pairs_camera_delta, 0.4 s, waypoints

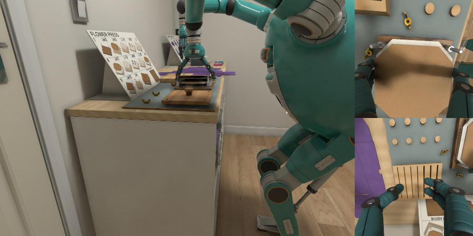R 41 -339 1153, 4 94 35, -23 35 -91, 42, tips 0 -30 146, 12 29 147, -12 29 147. L 81 -183 979, 6 94 34, 97 2 -22, 126, tips 0 84 140, 12 -82 141, -12 -84 141. Base. Camera 1016, -4 -94 -34

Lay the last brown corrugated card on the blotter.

R: position x=+0 y=+0 z=+0 rotation rx=-0.8 ry=-0.1 rz=+0.4 grip=+1 thumb thumb_x=+0 thumb_y=+0 thumb_z=+0 index index_x=+0 index_y=+1 index_z=+0 middle middle_x=+0 middle_y=+0 middle_z=+0 | L: position x=+0 y=+1 z=+0 rotation rx=+0.6 ry=+0.3 rz=+0.4 thumb thumb_x=+0 thumb_y=-3 thumb_z=+2 index index_x=+0 index_y=+2 index_z=+1 middle middle_x=+0 middle_y=+3 middle_z=+2 | base forward=-1 left=+0 turn_left=+0.0
